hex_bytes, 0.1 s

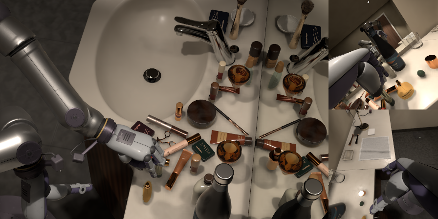R -151 1107 440, 62 78 10, -43 44 -79, 106, tips 16 -12 136, 28 115 137, 6 116 138, -18 116 134. L 21 1242 610, 47 87 -14, -81 49 31, 0, tips 23 -48 89, 22 -51 137, 5 -37 99, -11 -30 88. Camera 1353, 3 84 54, 100 -4 0

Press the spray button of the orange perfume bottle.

8008008008008008000008008008008008008008008008008008008008338247FE7FB7F5804FFF800800800800800800800800800800800800
